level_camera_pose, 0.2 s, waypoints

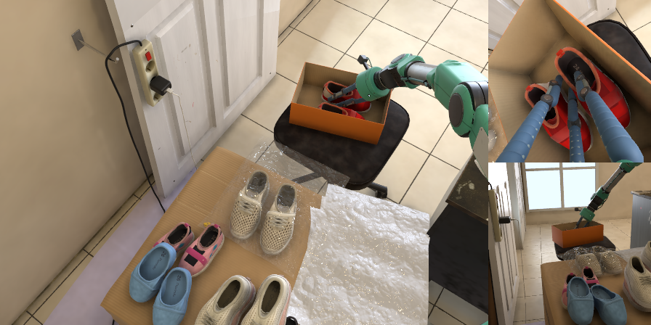R 303 1441 1117, -58 78 24, 37 -1 93, 30. Camera 1479, -1 86 51, 100 1 0
R576860529442578524537499593030

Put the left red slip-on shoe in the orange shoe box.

R576859529442578524537499593031
